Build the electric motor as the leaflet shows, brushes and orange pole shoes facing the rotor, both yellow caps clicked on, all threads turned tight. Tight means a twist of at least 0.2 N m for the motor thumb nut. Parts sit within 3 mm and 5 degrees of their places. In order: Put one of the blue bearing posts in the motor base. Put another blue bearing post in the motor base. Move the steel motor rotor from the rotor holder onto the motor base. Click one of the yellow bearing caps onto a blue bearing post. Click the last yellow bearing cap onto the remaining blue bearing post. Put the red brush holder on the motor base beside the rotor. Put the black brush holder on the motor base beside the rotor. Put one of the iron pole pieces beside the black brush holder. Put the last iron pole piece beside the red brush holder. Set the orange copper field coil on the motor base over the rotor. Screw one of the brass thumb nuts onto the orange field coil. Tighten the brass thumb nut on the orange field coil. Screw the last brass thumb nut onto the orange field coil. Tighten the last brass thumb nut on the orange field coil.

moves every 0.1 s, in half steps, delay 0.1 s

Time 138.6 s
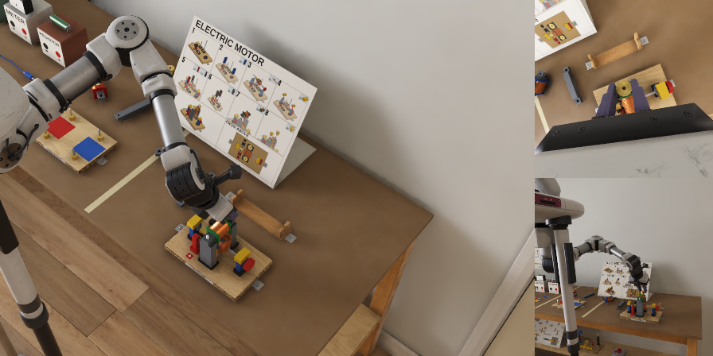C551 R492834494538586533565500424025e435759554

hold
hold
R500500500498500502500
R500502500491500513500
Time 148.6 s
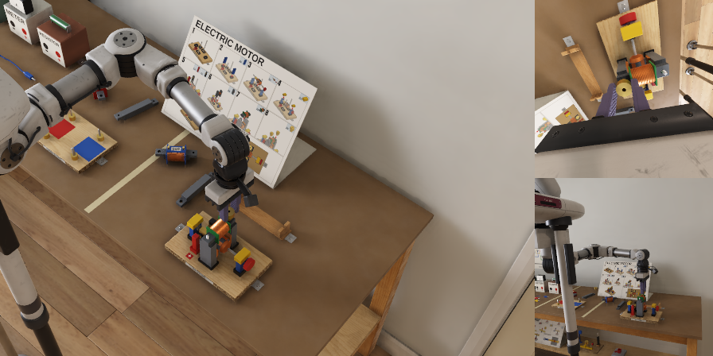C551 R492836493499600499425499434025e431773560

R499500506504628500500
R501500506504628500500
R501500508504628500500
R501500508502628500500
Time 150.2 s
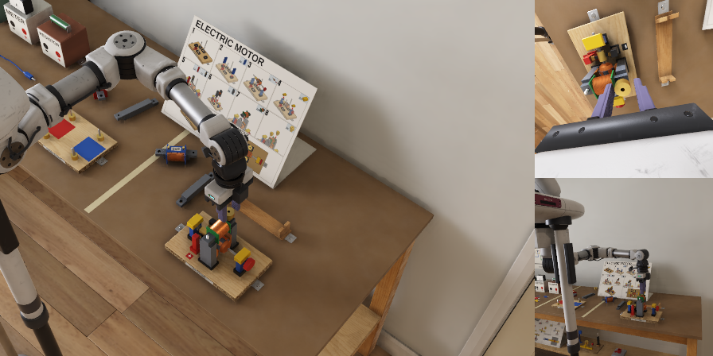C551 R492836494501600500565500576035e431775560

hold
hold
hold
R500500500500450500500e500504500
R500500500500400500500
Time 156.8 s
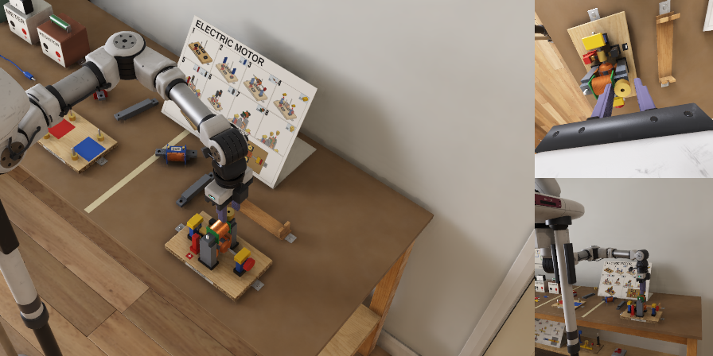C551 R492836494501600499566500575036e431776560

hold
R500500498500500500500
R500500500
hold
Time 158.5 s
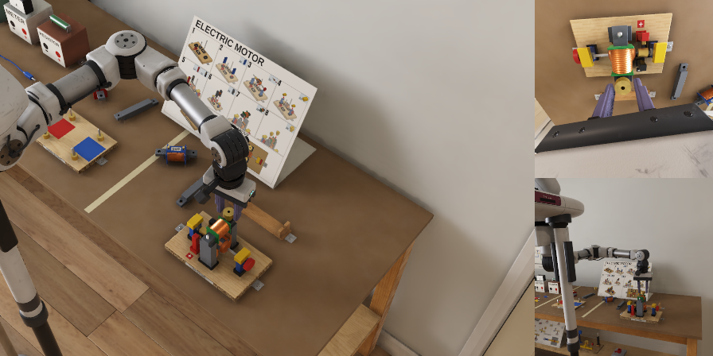C551 R492836494500600501413499549034e431775560

R500500498500372500500
R500498500500372498500
R500498500500372498500
R500500500498372500500
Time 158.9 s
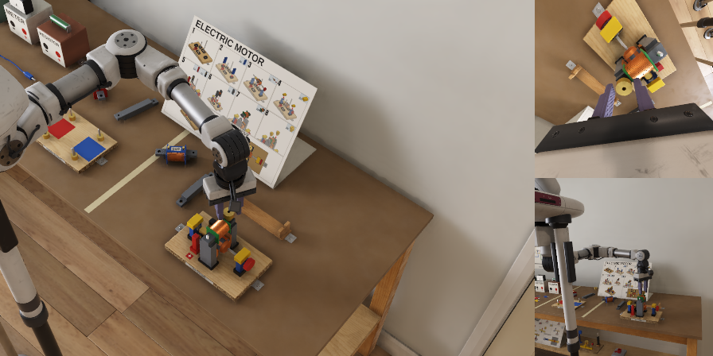C551 R492836494499600501412499452034e432774559

R500500500498372500500
R500500500500372500500
R500500500500372500500
R500500500500372500500
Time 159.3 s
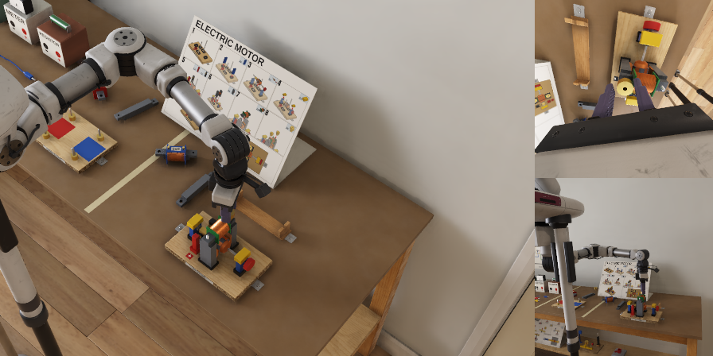C551 R492836494499600500483500401034e431772560

R500500500500372500500e496498502
R500500500500374500500
R500500500500374500500
R500498500500372500500
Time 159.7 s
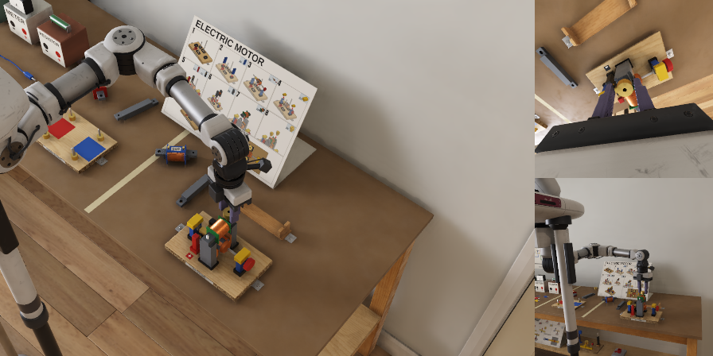C551 R492836494499600499567500425034e431772560

R500500498500374498500
R500500500500386498500e500498500
R500500502500404500466
R500502500498432500500
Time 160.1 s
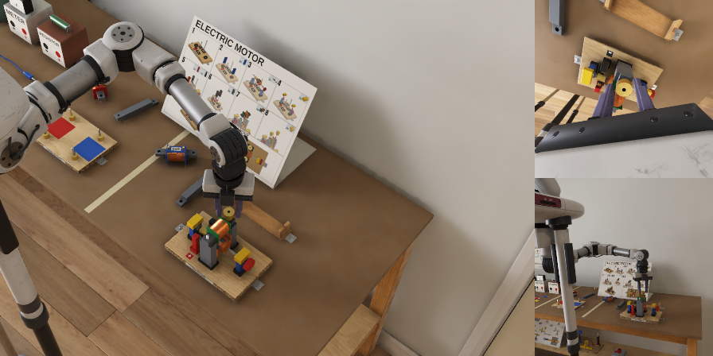C551 R492836494501600500600499502034e431769560

R502500500500458500500
R500500500500480500500
hold
hold
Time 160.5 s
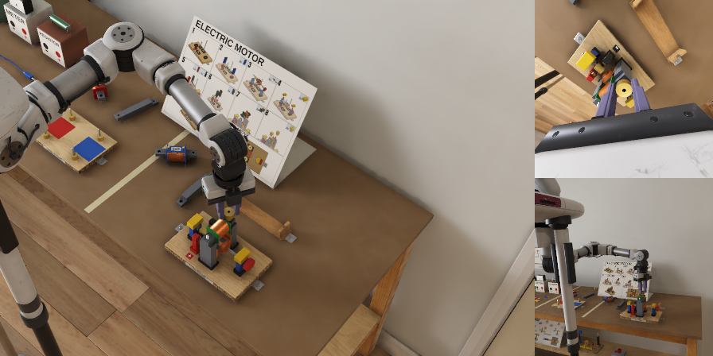C551 R491836494501600500593500536026e431769560

hold
hold
R502500500500550500500
R502500500500600500500
R502500500500626500500
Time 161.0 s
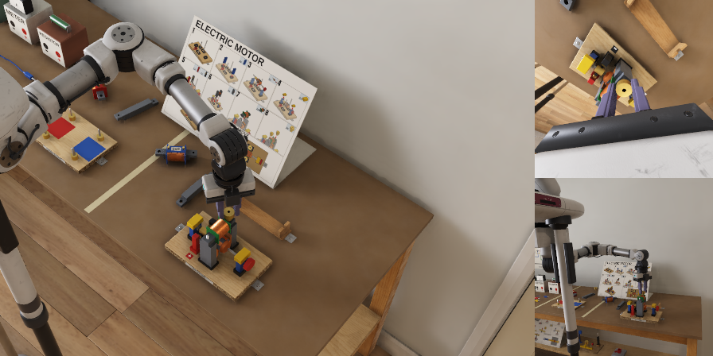C551 R491836494501600499596500526026e431769560

R500500500500628500500
R500500500500628500500
R500500500502628500500
R498500500502628500500
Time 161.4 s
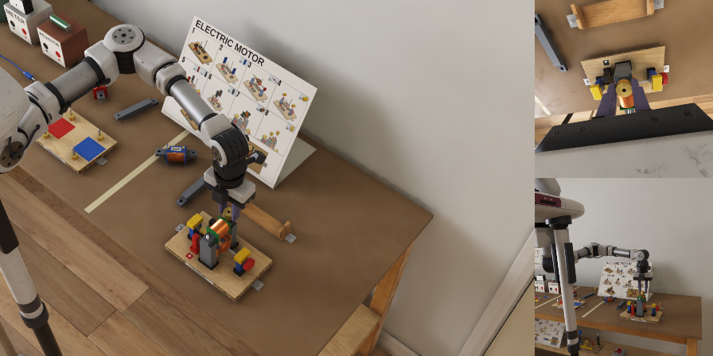C551 R492836494500600499574499433026e431771560

R498500500502628500500e502514500
R498500502500628500500
R498500502502628500500
R496500504502628500500
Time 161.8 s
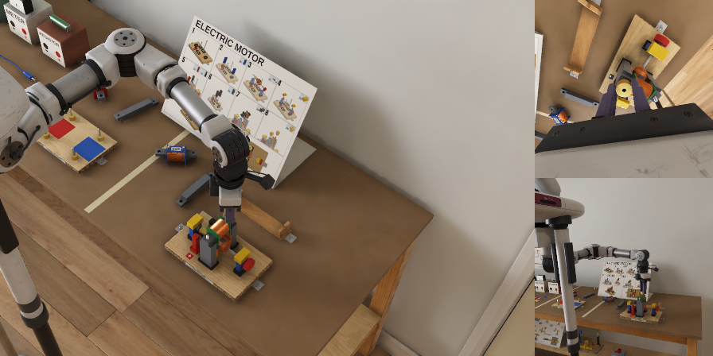C551 R492836493500600499494499400026e431773560

R496500504502628500500
R498500504502628502500
R499500506502628502500
R499500506502628500500
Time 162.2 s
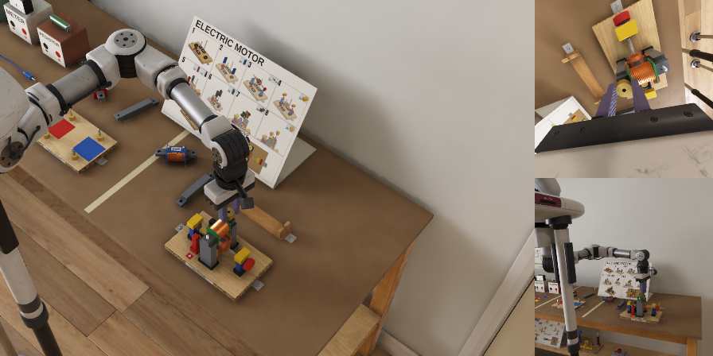C551 R492836493499600500418499443026e431774560

R499500506502628500500e498508502
R501500506504628500500
R501500508504628498500
R501500508502628498500
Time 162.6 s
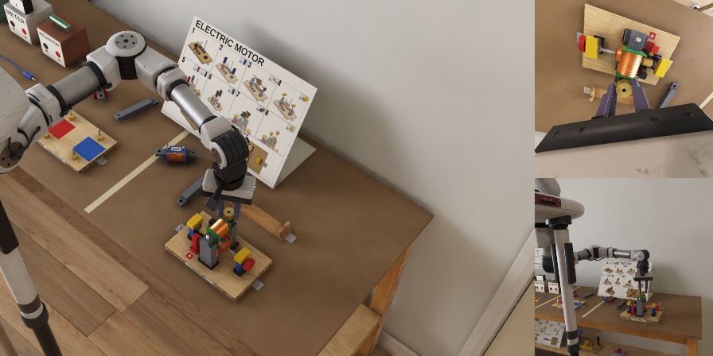C551 R491836493499600500404499529026e431775559

R503500508502628500500
R503500506502628500500
R503500506502626498500
R503500506502626498500e500508500
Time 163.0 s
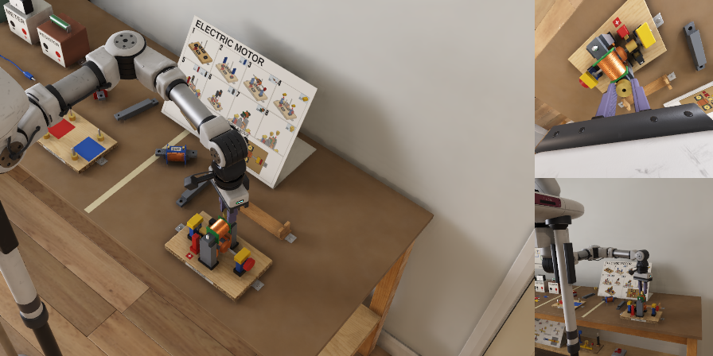C551 R491837493500600500463500593026e431775560

R504500506502626498500
R504500504502614498500
R504500504502594498510
R504500504502566498508
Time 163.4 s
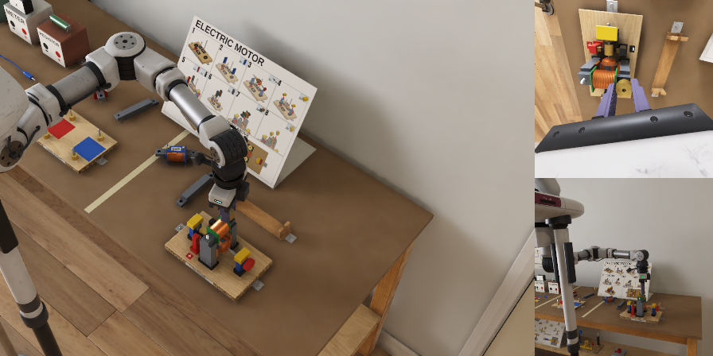C551 R491837493500600499544500590026e431776560

R504500504502542498500
R504500502502520498500
R502500502
hold
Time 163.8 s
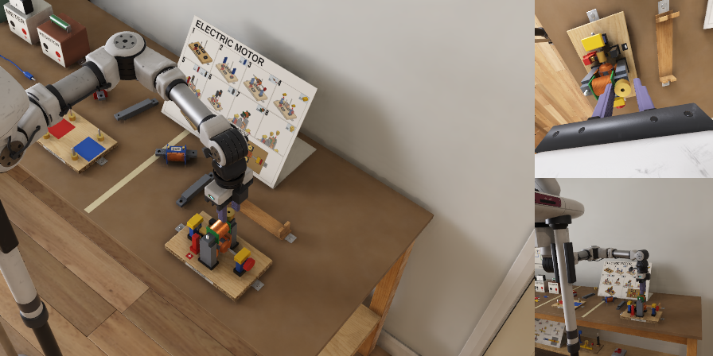C551 R492836494501600500566500575034e431776560

R500500500500500500500
hold
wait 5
R498500498
hold
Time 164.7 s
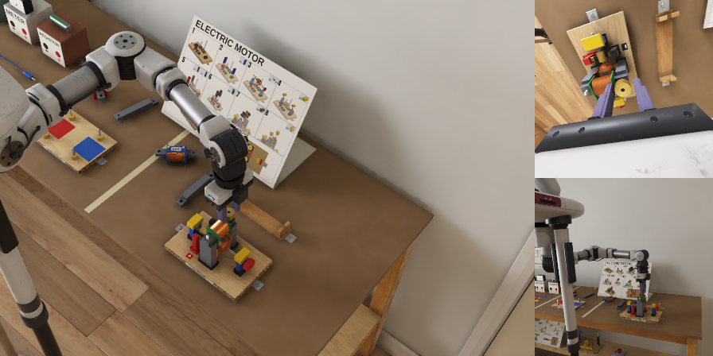C551 R492837494501600500566500575034e431776560

R500500500
hold
R500500500500492500500
R500500500500452500500
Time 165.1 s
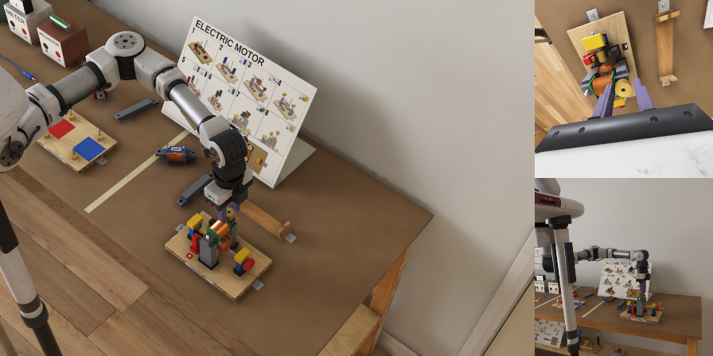C551 R492837494501600500566500575034e431776560

R500500500500406500500
R500500500500380500500e500500500
R500500500500376500500
R500500500500376500500
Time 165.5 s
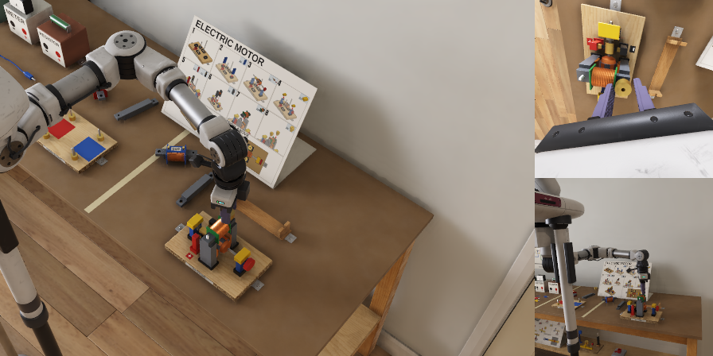C551 R492837494501600501518499598034e431775560

R500498500500376500500
R500500500498376498500e500502500
R500500500498374498500
R500500502500374500500
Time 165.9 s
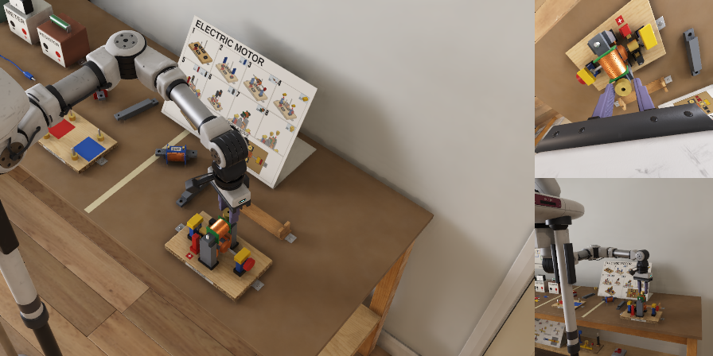C551 R492836494500600501445499584034e431775560

R500500500500376500500
R500500500500376500500
R498500500498374500500
R500500500498374500500e498502502
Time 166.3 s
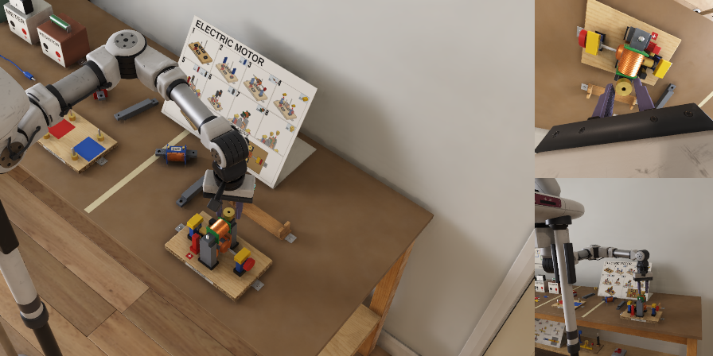C551 R492837494500600501400500500034e432774559

R500500500500376500500
R500500498500376500500
R500500498500376500500
R500500500500374500500
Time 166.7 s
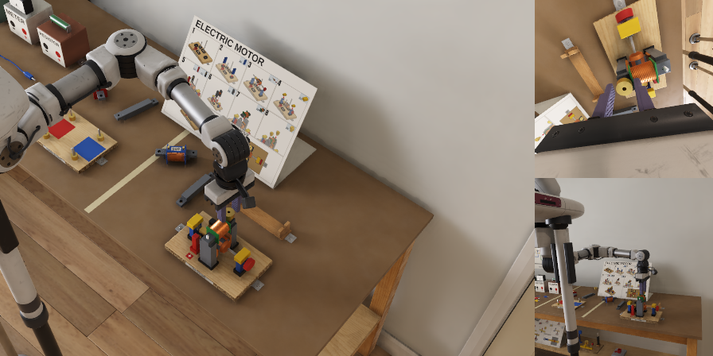C551 R492837494499600500436499423034e431774559

R500500500500374498500
R500500500500376498500e498502502
R500500500500376500500
R500500500498376500500
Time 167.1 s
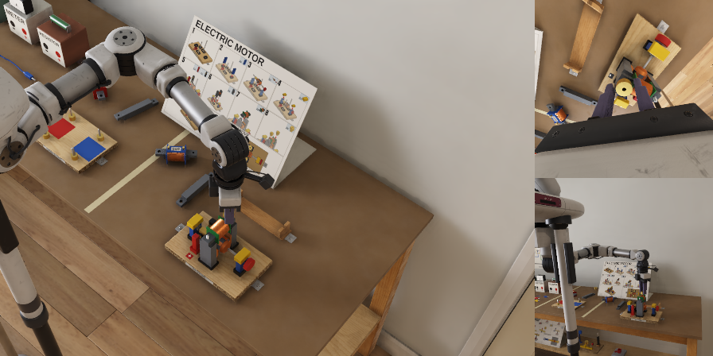C551 R491836493500600500518500402034e431773560

R500502500498378500500
R500500500500388500500
R500500500500404500466
R500500500500432500500
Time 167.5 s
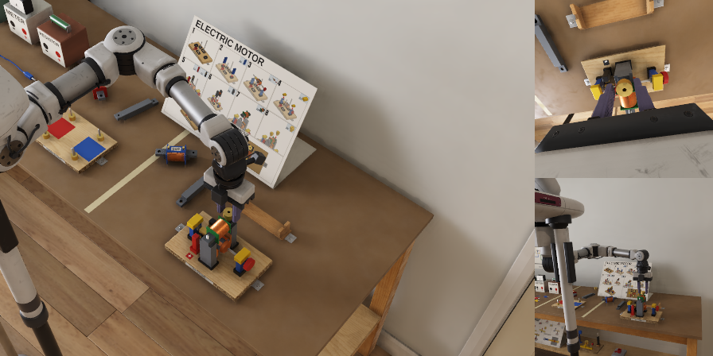C551 R491837494500600499586500448034e431772560

R500500500500458500500
R500498500500480500500
hold
R500500500
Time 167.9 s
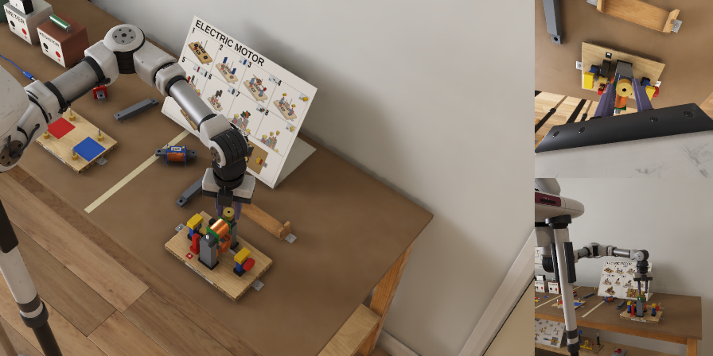C551 R491837494500600499598500480030e431771560

hold
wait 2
R500500500500544500500
R500500500500590500500
R500500500500614500500
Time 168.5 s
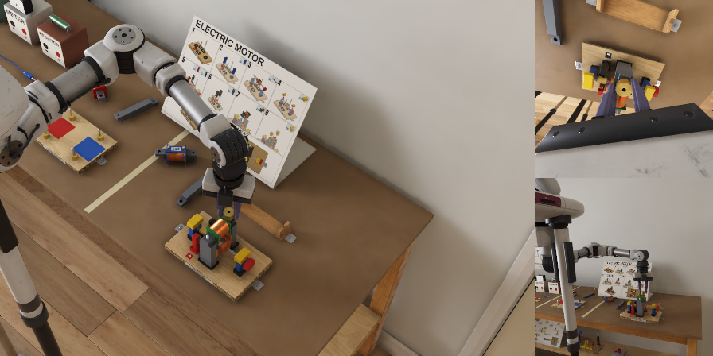C551 R492837493500600499598499479026e431771560

R498500500500614500500
R498500500502614500500
R498500500502616500500e500510500
R498500502502616500500
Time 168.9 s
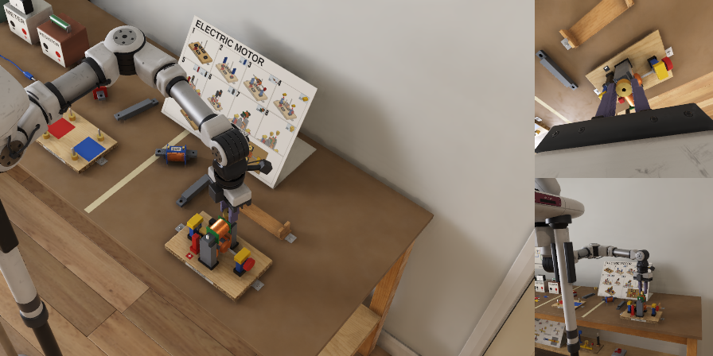C551 R492837493500600499547499412026e431772560

R498500502500616500500
R498500502502616500500
R498500502502614500500
R498500502502614500500
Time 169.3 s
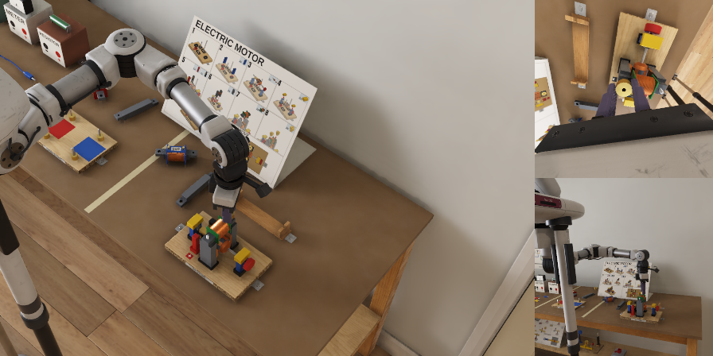C551 R492837493499600499468499405026e431773560

R498500502502616502500
R498500504502616500500
R498500504502614500500
R498500504502614500500
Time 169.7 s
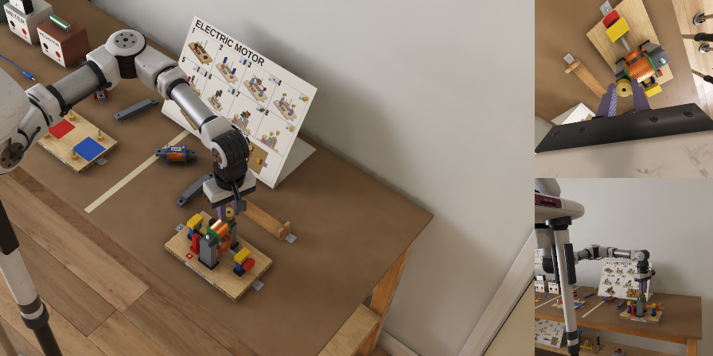C551 R492837493499600500414499449026e431774560

R500500504502616500500
R500500504502616500500e500506500
R500500504502612500500
R500500504502600500500
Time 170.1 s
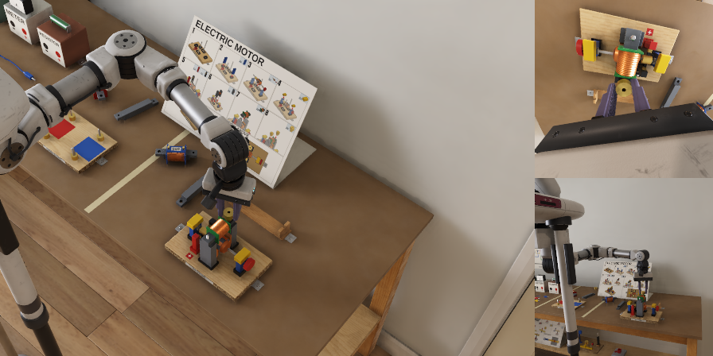C551 R491837493500600500407500537026e431775560

R500500504502586498500
R500500504502574498500
R500500504502564500500
R500500502502556500500
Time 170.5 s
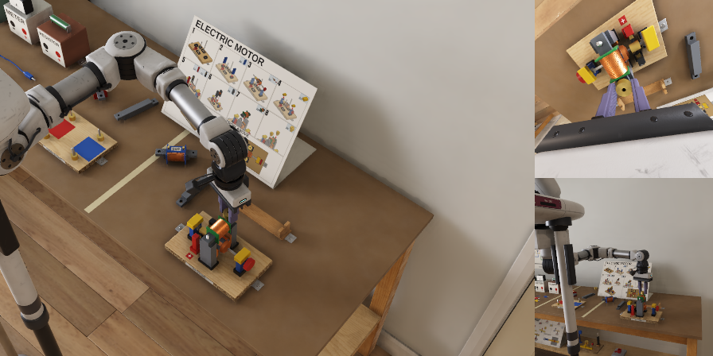C551 R492837493501600500447500585026e431775560

R498500502500548500500
R498500502500538500500
R498500502500528500500
R498500502500516500500
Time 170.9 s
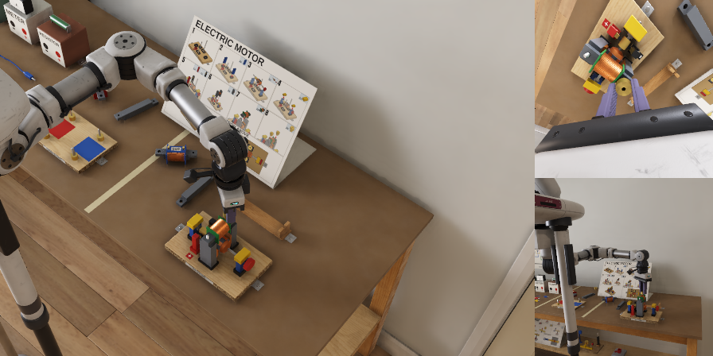C551 R492837493501600500478500598025e431775560

hold
R498500502502502502500
hold
hold
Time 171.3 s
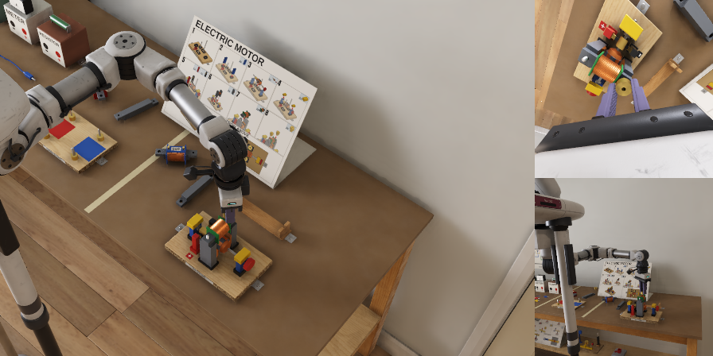C551 R492837493501600500485500599025e431776560

R498500502502542500500
R498500502502576500500
R498500502502564500500
hold
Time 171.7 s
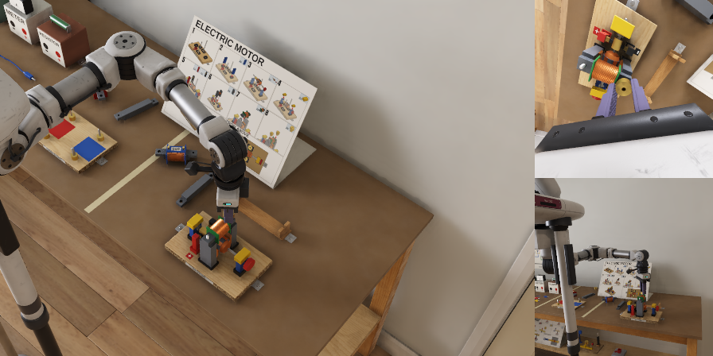C551 R492837493501600500510500600026e431776560

hold
hold
R500500502500502502510
R500500502500502502508
hold
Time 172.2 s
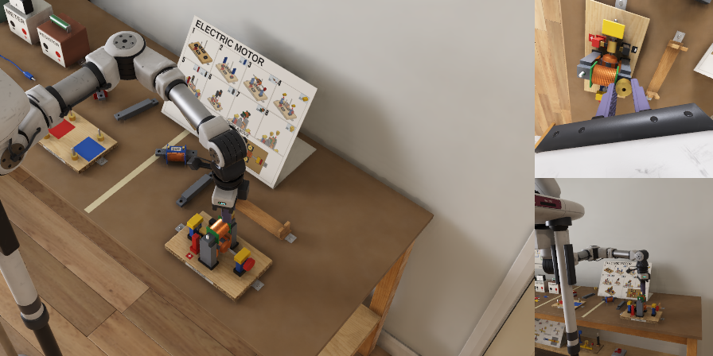C551 R492837493501600500521500598026e431776560

hold
hold
hold
R500486500
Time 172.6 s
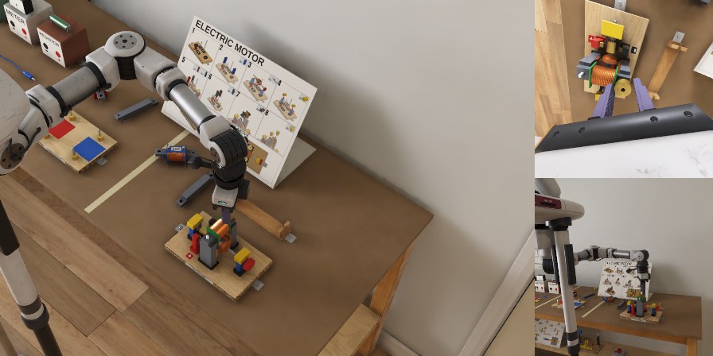C551 R492837494500600500522500598034e431776560

R498460502
R490442525500492500514
R473440561500480500500
R460456598500468500500
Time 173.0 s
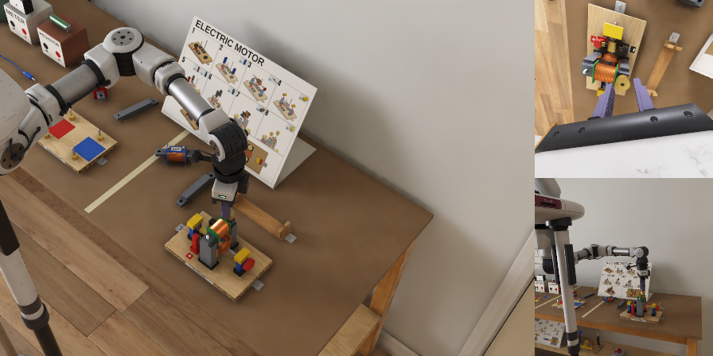C551 R491830495501600500520500598034e429772561

R450478617500462500500
R446494623500458500500
R446500625500458502500
R447500627500458502500
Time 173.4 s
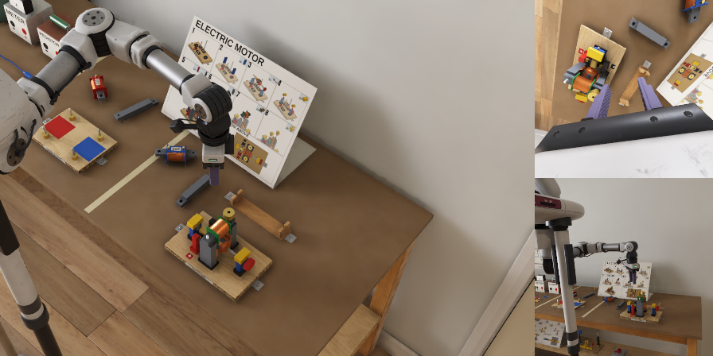C551 R481824517501600500495500600048e411769573

R447500627500458502500
R446500625500458500500e392510531
R446500625500458500500
R447502627500458500500
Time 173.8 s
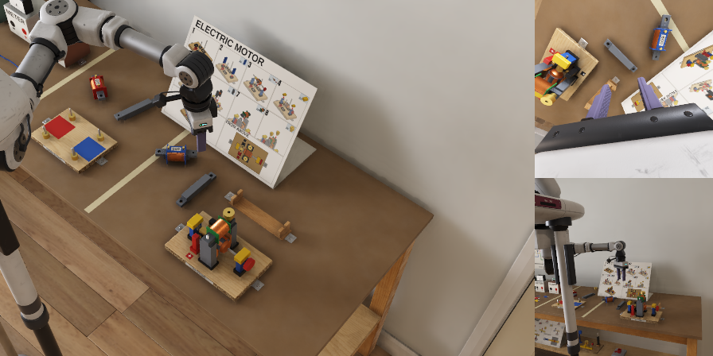C551 R470824542501600500466500594048e389770581

R447500627500458502500
R446500625500460502500
R446500625500460502500
R446500625500458500500
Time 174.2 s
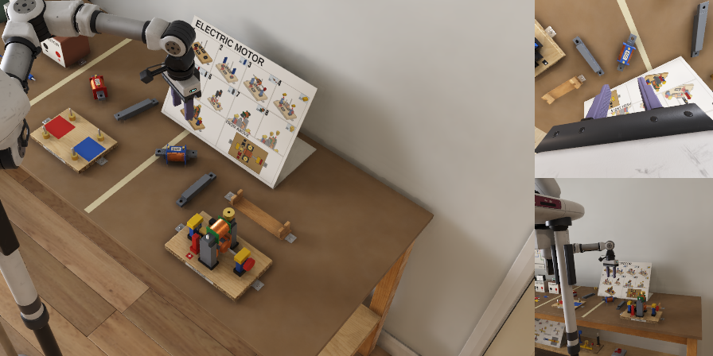C551 R460824565500600500443500582048e370771583

R446500625500458500500
R447500627502458500500
R447500627502458502500
R446500625500458502500
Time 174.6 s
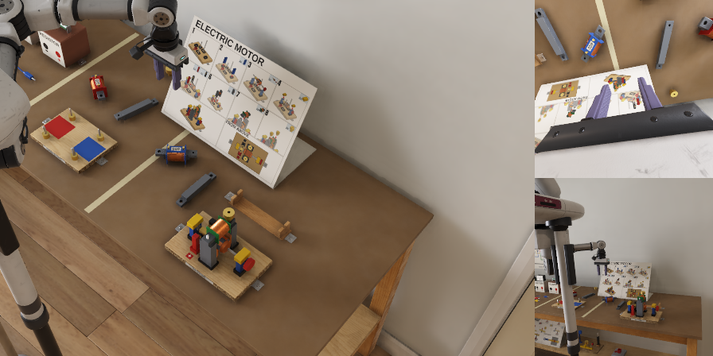C551 R447824593500600499419501559048e358771582

R448500625500458500500
R453500626502460500500
R463500630502462500500
R487500626500468500500
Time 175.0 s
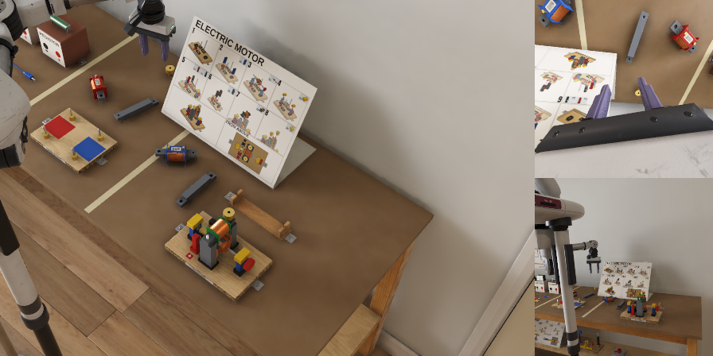C551 R436824619500600499406500533048e355771582

R520504619500478500500
R545520601502488502500
R548560574
R538598545
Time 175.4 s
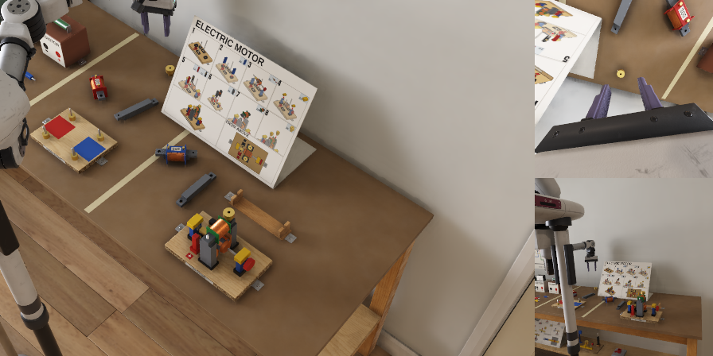C551 R437826643500600498401500516048e371772583

R522622522
R511620507
R504596500
R502562498
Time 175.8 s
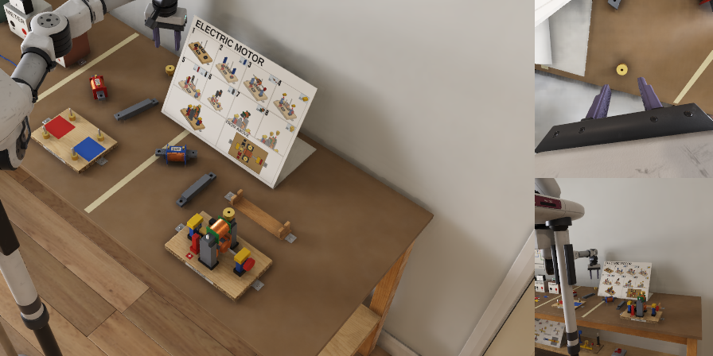C551 R441847649499600499401499515048e382783583

R502528498
hold
hold
hold
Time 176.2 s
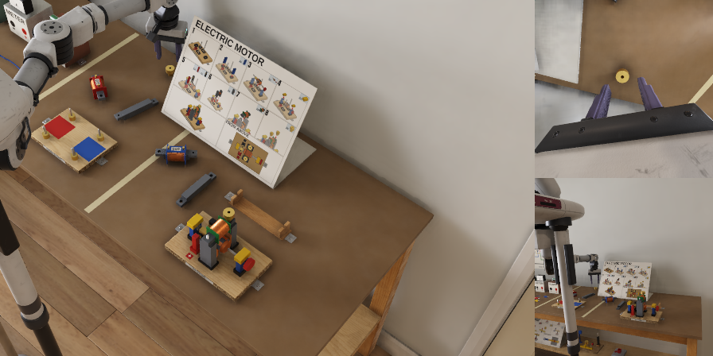C551 R442856649499600499401499516048e382787582

R502524498500500498500e498504496
R504548496502498498500
R502558496
R502550496
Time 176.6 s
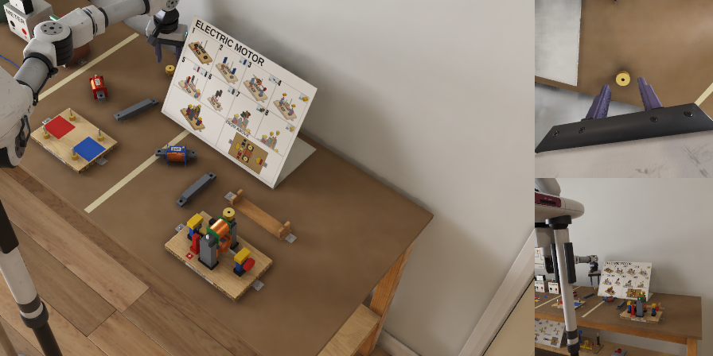C551 R442860648500600500401500515048e382788582

R500528500
hold
R500500500
R500498500500500500460
